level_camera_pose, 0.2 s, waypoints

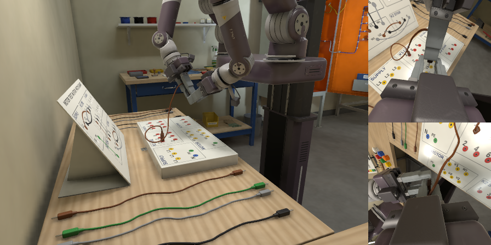R 17 173 879, 44 81 -38, -62 58 53, 12. L 33 193 867, -62 58 53, 65 0 76, 30. Base. Camera 1210, -1 31 95, 100 3 0
R504543470544581462438558553012 L508548467438558553565500576030 B500500500

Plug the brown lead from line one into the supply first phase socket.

R504543470544581462438558553000 L509548467438558553565500576030
